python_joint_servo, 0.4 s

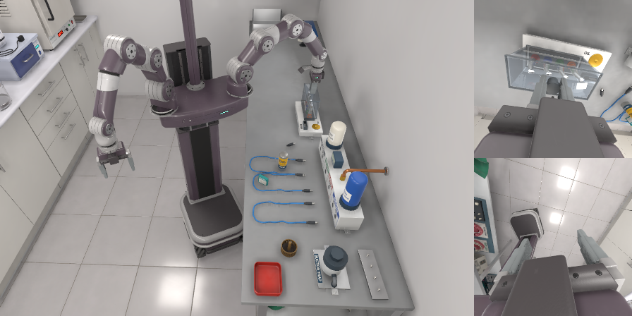R joints 44 12 29 101 0 38 -44, 317 -436 281, 0 0 -100, 0 -100 0, 94. L joints 96 45 20 74 0 42 -30, 6 660 189, 0 -1 -100, 91 -41 0, 27. Torso joints 881. Base. Camera 1282 -315 1197, -66 26 -71, 38 93 -1
right.servo_j([0.767, 0.218, 0.500, 1.766, -0.001, 0.659, -0.767])
right.gripper.move(0.094)
left.servo_j([1.682, 0.781, 0.349, 1.293, -0.007, 0.725, -0.527])
left.gripper.move(0.027)
torso.move(0.881)
base.move(0.000, 0.000, 0.000)

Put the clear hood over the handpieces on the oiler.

left.servo_j([1.683, 0.785, 0.357, 1.298, -0.008, 0.708, -0.527])
left.gripper.move(0.001)
